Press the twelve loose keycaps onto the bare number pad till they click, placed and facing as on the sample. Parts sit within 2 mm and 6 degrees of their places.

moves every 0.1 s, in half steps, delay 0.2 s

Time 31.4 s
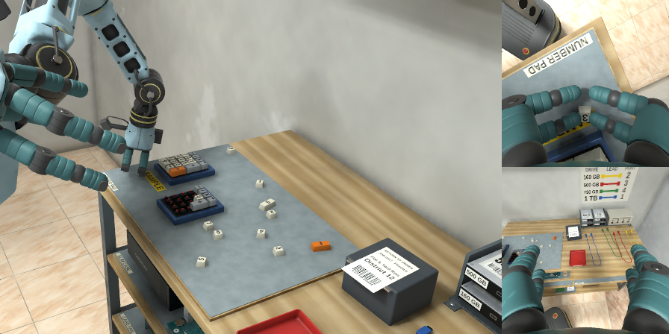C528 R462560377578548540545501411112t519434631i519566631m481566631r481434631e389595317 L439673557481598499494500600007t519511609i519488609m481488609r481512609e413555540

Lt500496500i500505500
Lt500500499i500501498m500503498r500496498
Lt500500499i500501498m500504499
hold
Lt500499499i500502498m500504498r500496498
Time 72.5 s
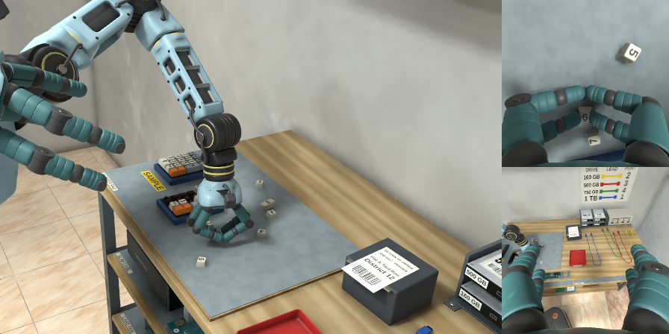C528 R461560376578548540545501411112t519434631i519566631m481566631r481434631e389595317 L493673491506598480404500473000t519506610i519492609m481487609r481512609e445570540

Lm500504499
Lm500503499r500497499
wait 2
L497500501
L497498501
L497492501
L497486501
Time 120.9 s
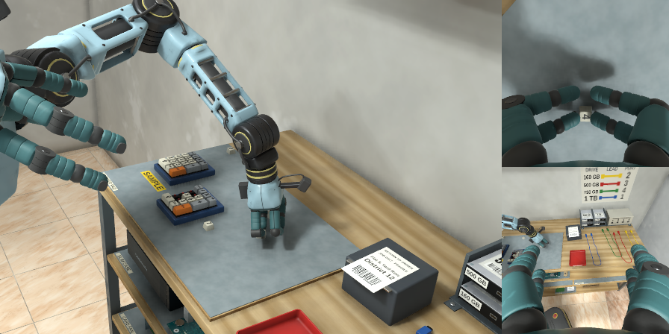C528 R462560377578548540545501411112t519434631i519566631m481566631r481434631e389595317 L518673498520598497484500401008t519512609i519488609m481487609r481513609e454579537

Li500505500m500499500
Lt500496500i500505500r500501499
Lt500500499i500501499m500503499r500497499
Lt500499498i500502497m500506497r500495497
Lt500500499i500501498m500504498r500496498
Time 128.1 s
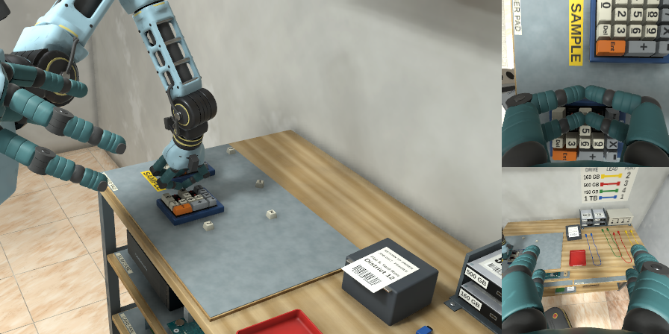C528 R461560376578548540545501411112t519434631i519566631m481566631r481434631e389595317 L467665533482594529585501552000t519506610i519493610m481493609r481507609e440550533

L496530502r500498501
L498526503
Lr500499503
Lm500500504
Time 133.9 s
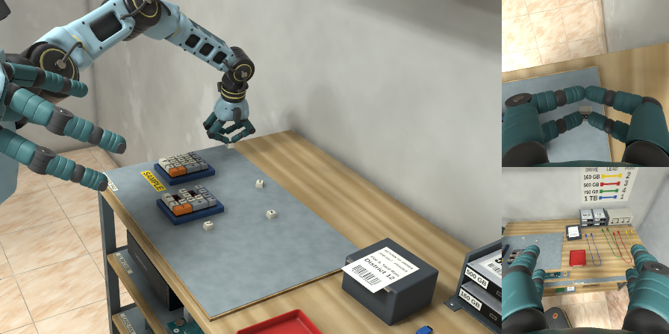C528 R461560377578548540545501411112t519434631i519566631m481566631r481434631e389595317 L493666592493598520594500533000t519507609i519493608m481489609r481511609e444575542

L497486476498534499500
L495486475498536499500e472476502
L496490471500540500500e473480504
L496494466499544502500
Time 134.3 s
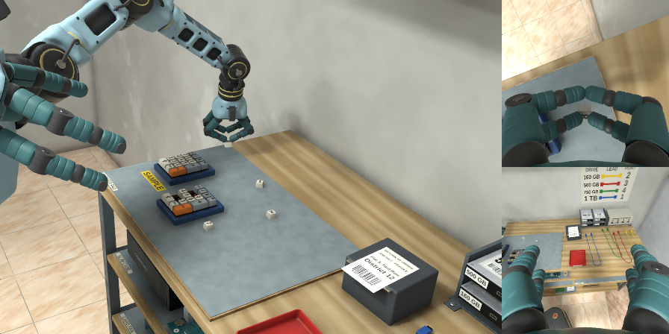C528 R461560377578548540545501411112t519434631i519566631m481566631r481434631e389595317 L493664589497598521599500515000t519507609i519493608m481489609r481511609e440570542

L497496462500550500500
L495498458500554500500
L494500452498560499500
L493500449497564501500
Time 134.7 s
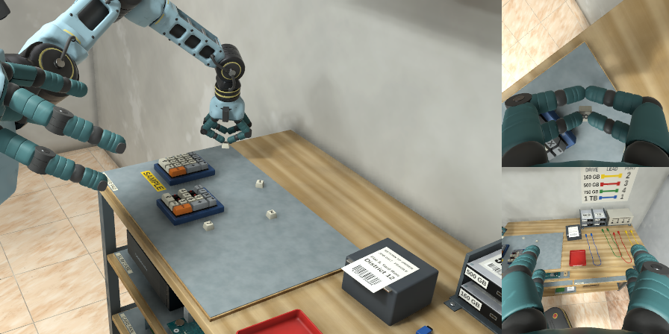C528 R461560377578548540545501411112t519434631i519566631m481566631r481434631e389595317 L493662583502598521599501489000t519507609i519493608m481489609r481511609e435566543

L492500444499568502500
L493502442500570500500
L493502439500572500500
L491502438498572499500
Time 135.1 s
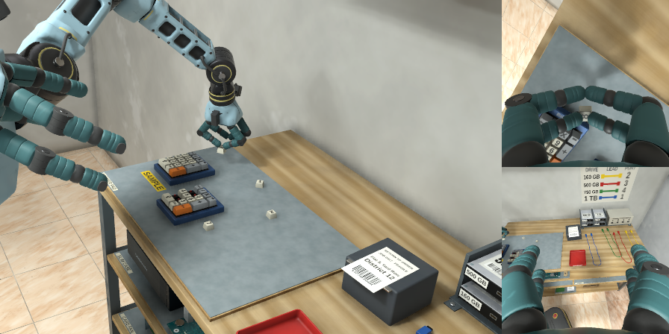C528 R461560377578548540545501411112t519434631i519566631m481566631r481434631e389595317 L493662576508598519591500459000t519507609i519493608m481489609r481511609e431563542

L490500437497572501500e461498505
L488500439498570499500
L488500439498568499500
L488502439500568500500
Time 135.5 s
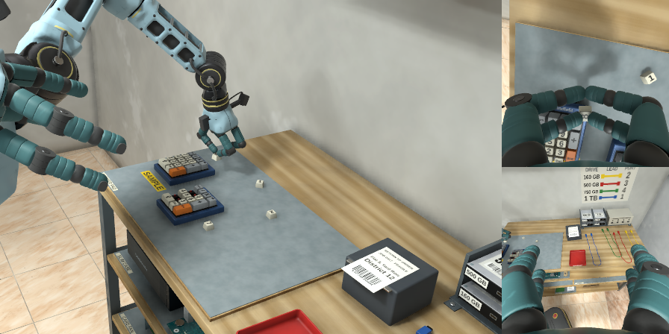C528 R462560377578548540545501411112t519434631i519566631m481566631r481434631e389595317 L492662564516598514562501421000t519507609i519493608m481489609r481511609e425560542

L488502439499568502500
L486502439499568502500
L484500438497568501500
L482500437498568499500
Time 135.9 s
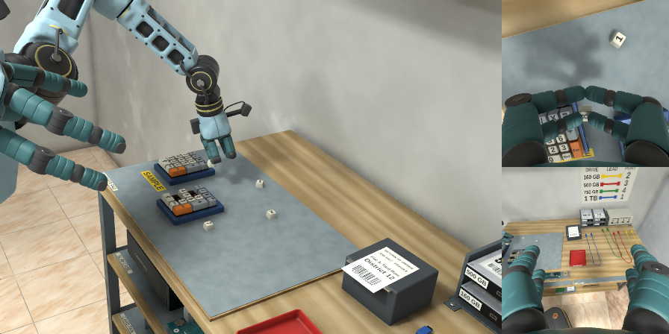C528 R461560377578548540545501411112t519434631i519566631m481566631r481434631e389595317 L490662554520598506525501403000t519507609i519493608m481489609r481511609e421561543

L481500436498570499500
L479502435500570500500e478512504
L479502435499572502500
L478502437499572502500
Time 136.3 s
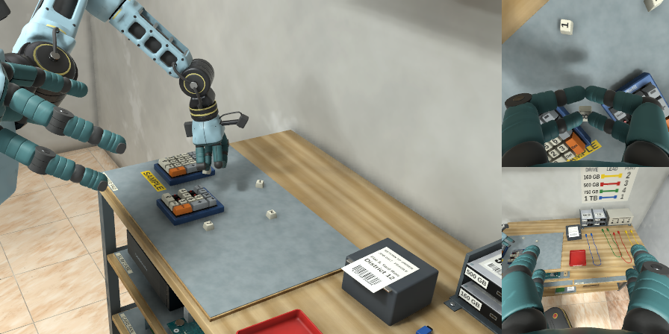C528 R461560377578548540545501411112t519434631i519566631m481566631r481434631e389595317 L488662543521598498485501401000t519507609i519493608m481489609r481511609e417561543

L477500438499572502500
L475502437498572499500
L476502440498568499500
L477506445500564500500
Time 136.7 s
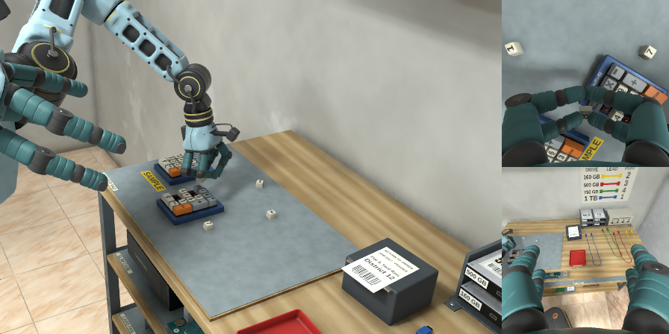C528 R461560377578548540545501411112t519434631i519566631m481566631r481434631e389595317 L485662532517598489445501416000t519507609i519493608m481489609r481511609e414563544

L482506459500548500500
L486508474499532502500
L492506487
hold
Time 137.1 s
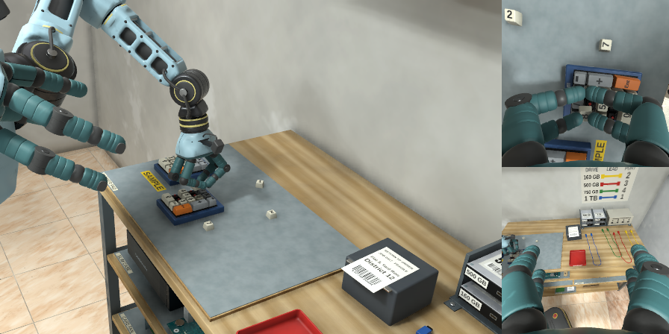C528 R461560377578548540545501411112t519434631i519566631m481566631r481434631e389595317 L481663522512598484418501443000t519507609i519493608m481489609r481511609e414564544

hold
hold
L498506499
L498510499
L498514499
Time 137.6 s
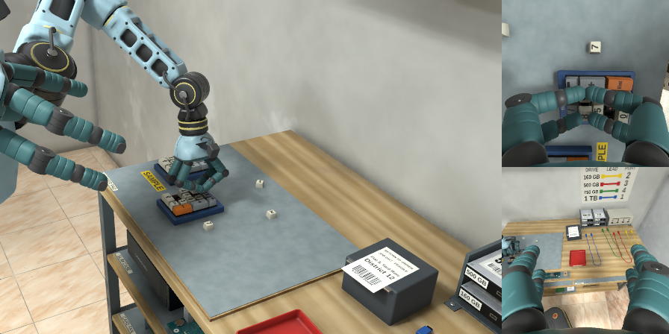C528 R461560377578548540545501411112t519434631i519566631m481566631r481434631e389595317 L480663521511598482414500448000t519507609i519493608m481489609r481511609e415565545

L498516499
L497516501
L497514501e498508503
Lt500501500i500499500m500501499r500499499
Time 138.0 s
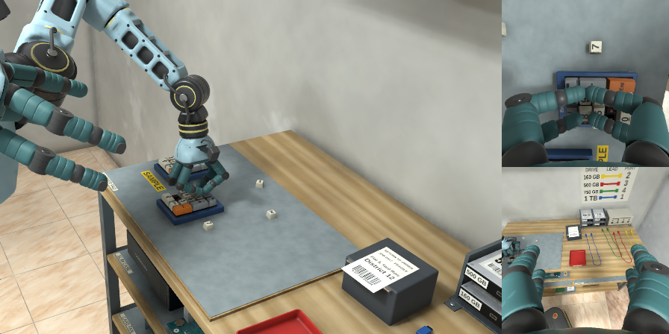C528 R461560377578548540545501411112t519434631i519566631m481566631r481434631e389595317 L480665521510598482414500448000t519507609i519493608m481489609r481511609e416565545

L497504498t500505500i500495500m500498499r500502499
L497502498501502498500t500507501i500493501m500496500r500503500
Lt500507500r500504500
Lr500503501
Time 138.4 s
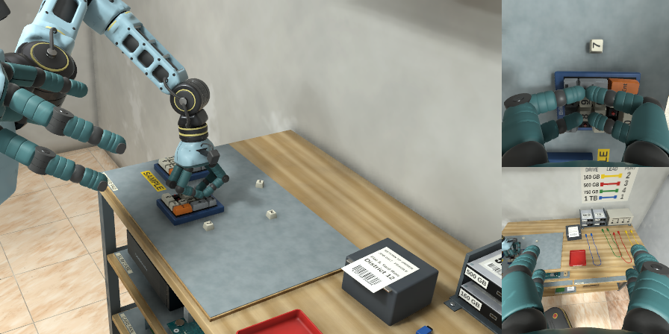C528 R461560377578548540545501411112t519434631i519566631m481566631r481434631e389595317 L480667521511598482415500448000t519508609i519492608m481489609r481511609e416567545

Lt500502500
Lm500498501r500502501
L497500501r500503501
L497494501497500498500r500503502
L498488499495500497500
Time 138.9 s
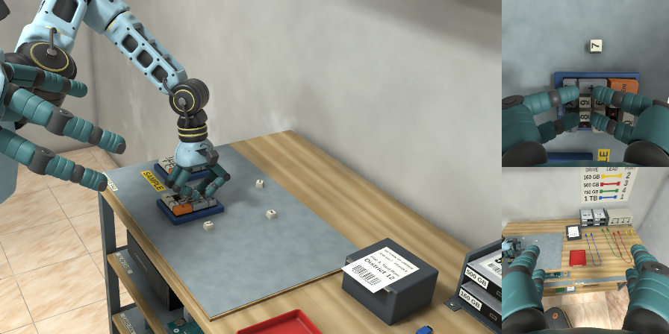C528 R461560376578548540545501411112t519434631i519566631m481566631r481434631e389595317 L480667521511598483414501449013t519515609i519486609m481486608r481513608e416566545

Lr500501501
L498494499r500499500
Lm500501500
hold
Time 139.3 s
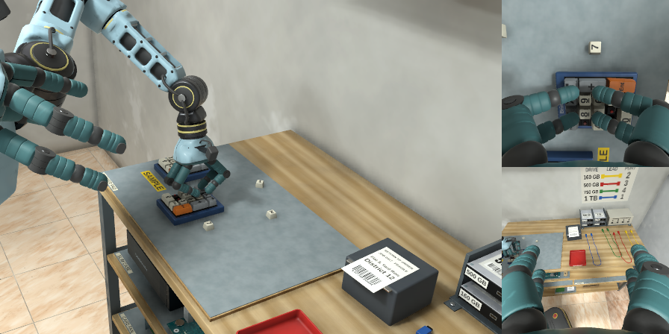C528 R461560377578548540545501411112t519434631i519566631m481566631r481434631e389595317 L480665520512597481414501449013t519515609i519486609m481485609r481516610e414566545

hold
L498500499498500499500t500495500i500505500m500505500r500495500
L498500499497500498500m500505500
Lt500495500i500505500m500505500r500495500
L498504499497500498500t500495500i500505500m500505500r500495500
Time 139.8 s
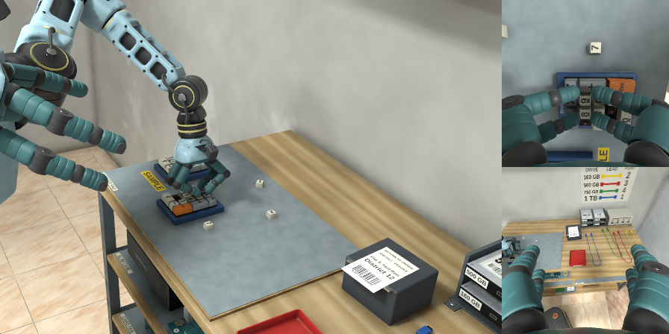C528 R461560377578548540545501411112t519434631i519566631m481566631r481434631e389595317 L480665520512597480414501449009t519513609i519487609m481487609r481513610e414566545

L499508497t500495500i500505500m500505500r500495500
L499514497t500495500i500505500m500505500r500495500
L499520497t500498499i500503498m500503498r500497498
L499524497t500498499i500504498m500503498r500497498
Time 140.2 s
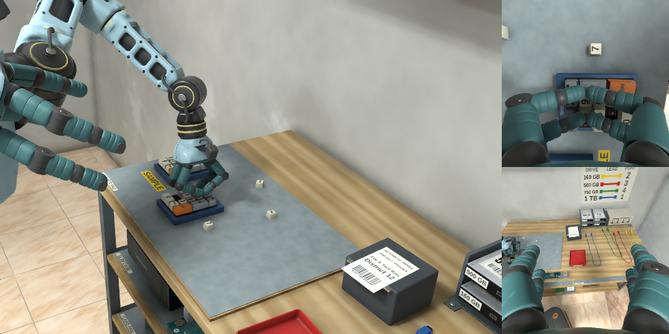C528 R461560377578548540545501411112t519434631i519566631m481566631r481434631e389595317 L481666520513597478414501449000t519507609i519493610m481493609r481507610e413567545

L499528497t500498498i500504497
L500530500r500497500
L500526500497500501500i500503498r500498501
Lm500501502
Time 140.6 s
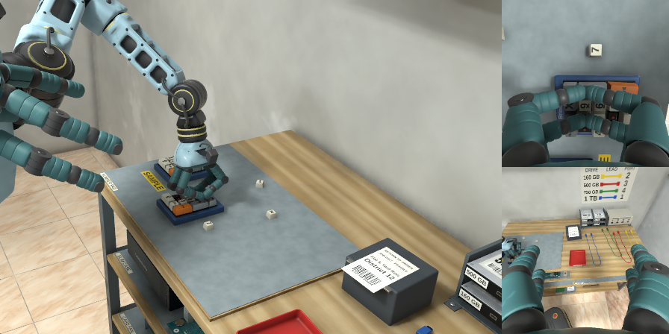C528 R461560376579547540545501411112t519434631i519566631m481566631r481434631e389595317 L481667520514597479414501449000t519506609i519494609m481494606r481506606e415567546

Lt500499499r500499503
Li500502498m500501503
Lr500500504
Lm500500504
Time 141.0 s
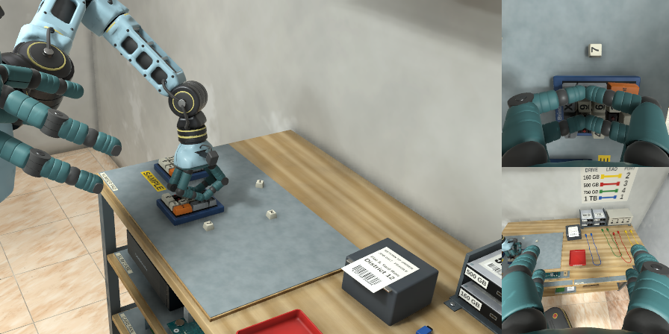C528 R461561376579547540545501411112t519434631i519566631m481566631r481434631e389595317 L481668519513597480414501449000t519506609i519494609m481494604r481506604e416568546

L501514503
L501502503r500501503
L500486500
L502472494t500499499i500502498m500499503r500501503
L509472472498500499500t500502499i500499499m500496502r500503502
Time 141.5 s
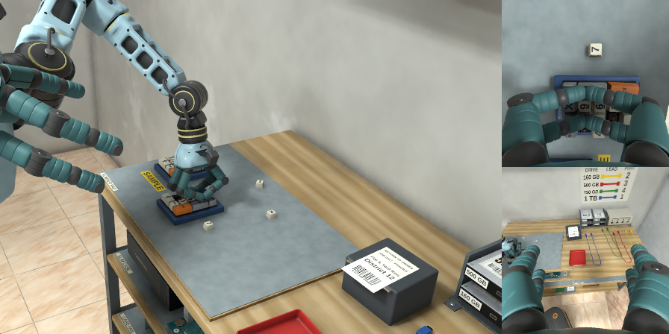C528 R461561376579548540545501411112t519434631i519566631m481566631r481434631e389595317 L481667520513597479414500449000t519506609i519494609m481494605r481506605e416568546

L517482444502498501500t500507500i500493500m500492501r500508502
L530504414506498502500t500510500i500490500m500489501r500511501
L535522398508498503500e585522503
L532530410i500494500r500505500
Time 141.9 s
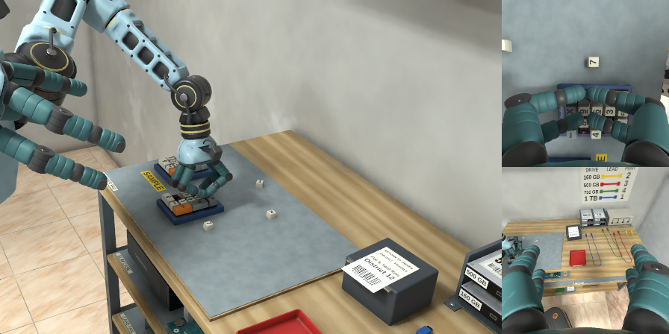C528 R461560377579548540545501411112t519434631i519566631m481566631r481434631e389595317 L483663514513597479414500448003t519510609i519491609m481489608r481511609e416566545

L522526435m500498500
L510516468500500500500i500499500
L502506487500500500500m500501500r500499500
L498502496
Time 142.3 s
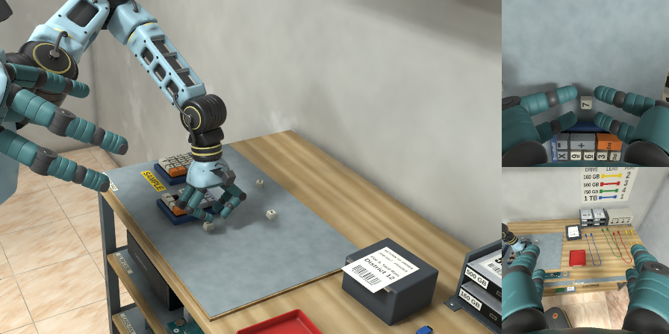C528 R462561376578548540545501411112t519434631i519566631m481566631r481434631e389595317 L489668500511598483415500448017t519517609i519483609m481482609r481518609e429570545

hold
Lm500501500
L498504499t500499500i500501500m500501500r500499500
L497510501
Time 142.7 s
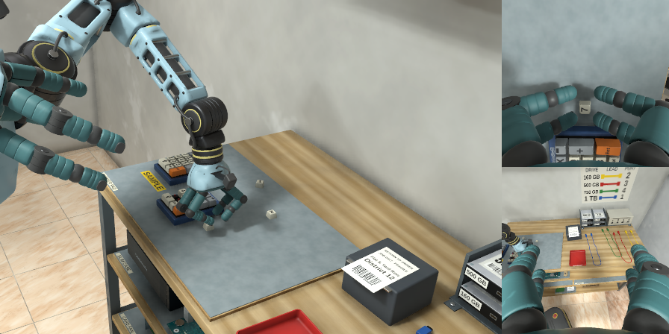C528 R461560377578548540545501411112t519434631i519566631m481566631r481434631e389595317 L489668500511598483415500448017t519517609i519483609m481483609r481517609e431571545

L497520501
L497526501
L498528499t500495500i500505500m500505500r500495500
L498520499
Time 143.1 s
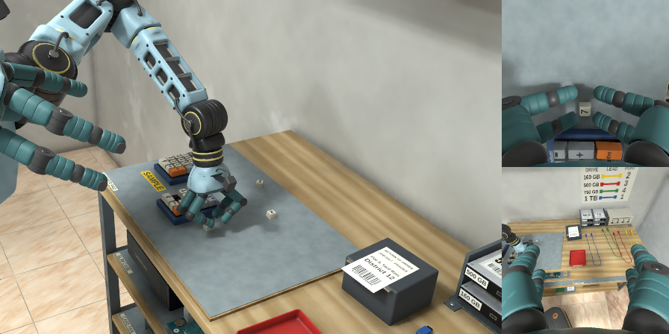C528 R461560377578548540545501411112t519434631i519566631m481566631r481434631e389595317 L489670500511598482415500448016t519516609i519484609m481484609r481516609e432572545

L498512499t500495500i500505500m500505500
Lt500495500i500505500m500505500r500495500
L497502501t500495500i500505500m500500501r500500501
Lt500495500i500505500m500499500r500501500
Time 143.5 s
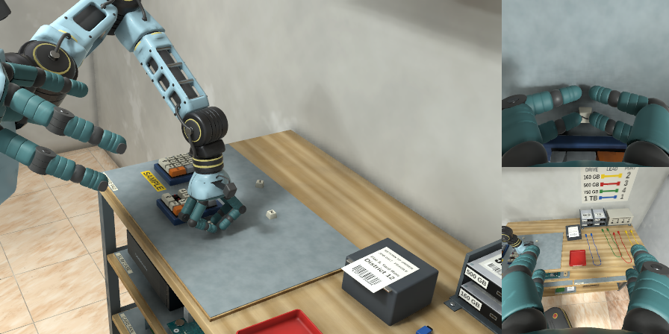C528 R462560377578548540545501411112t519434631i519566631m481566631r481434631e389595317 L489673500511598482415500448006t519511609i519489609m481488609r481512609e434573545

Lt500496500i500505500r500501500
Lt500500499i500501498m500503498r500497498
Li500501498m500504498
hold
Lm500503499r500497499
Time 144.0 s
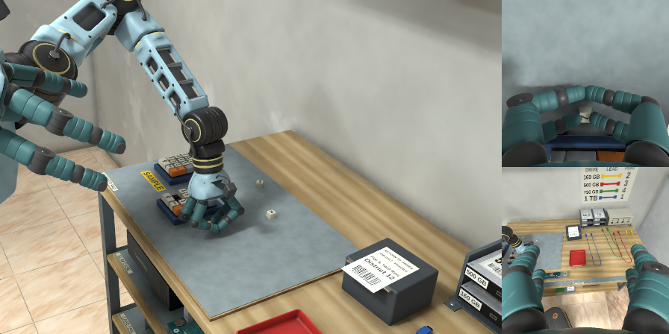C528 R461560376578548540545501411112t519434631i519566631m481566631r481434631e389595317 L489673500511598483415500448000t519506609i519493609m481488609r481512609e434573545

Lt500498499i500502498m500504498r500495498
hold
Lr500496498
L498502499t500499500i500501500m500502499r500498499
L498498499t500501500
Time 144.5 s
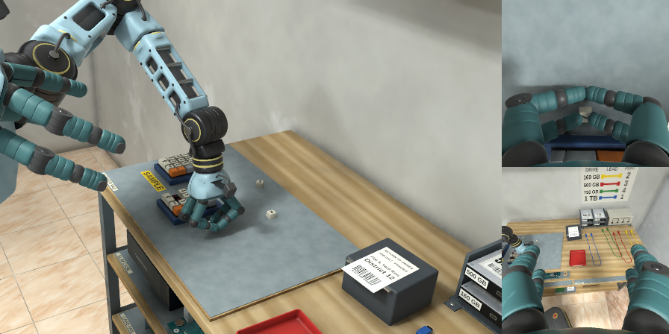C528 R461560376578548540545501411112t519434631i519566631m481566631r481434631e389595317 L489673500511598483415500448000t519506608i519493608m481489609r481511609e434573545

L497492501t500501500
L497484501t500500499i500501499
L497476501t500498499i500502498m500504498r500496498
L497472498i500503497m500505497r500495497
L497470501t500498499i500503498
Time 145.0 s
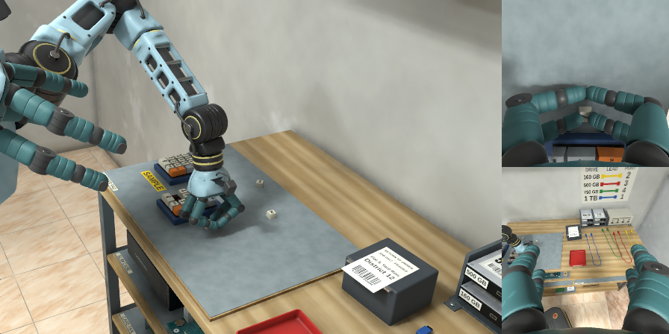C528 R462560377578548540545501411112t519434631i519566631m481566631r481434631e389595317 L489671500511598483415500448000t519507608i519493608m481489609r481511609e433572545

L495470504t500500501i500501500m500502499r500498499
L490472518t500500501i500500501
L485474533t500499500i500501500
L477480547t500499499i500500499
